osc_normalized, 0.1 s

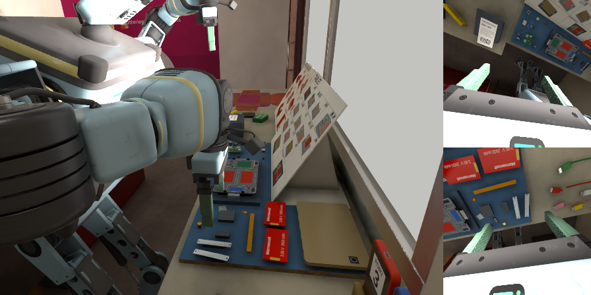R 389 -186 132, -1 0 -100, -1 -100 0, 110. L 291 391 381, 4 -8 -100, 20 -98 9, 110. Base. Camera 491 -656 460, -16 90 -40, 99 15 -4

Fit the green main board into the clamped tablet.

[0.000, 0.000, 0.000, 0.000, 0.000, 0.000, -1.00, 0.015, 0.045, -0.071, -0.024, 0.009, 0.029, -1.00, 0.000, 0.000, 0.000]
